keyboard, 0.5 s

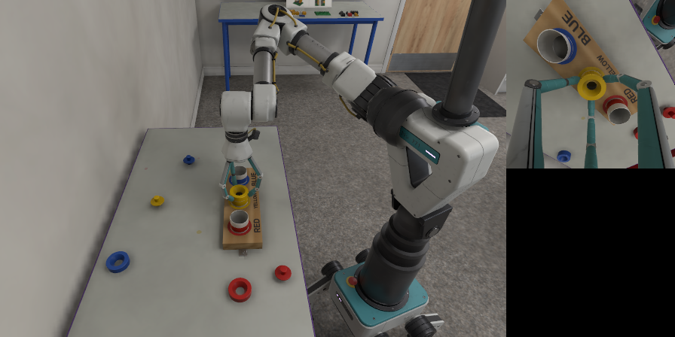R -43 677 687, 0 100 0, 36 0 -93, 50, tips 0 -30 198, 29 17 199, -26 17 198. Base. Camera 745, 0 65 76, 100 0 0

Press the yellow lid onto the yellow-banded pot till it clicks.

> a1 r9 s1 z2 thumb 0 -46 17 index 59 34 29 middle -55 33 30
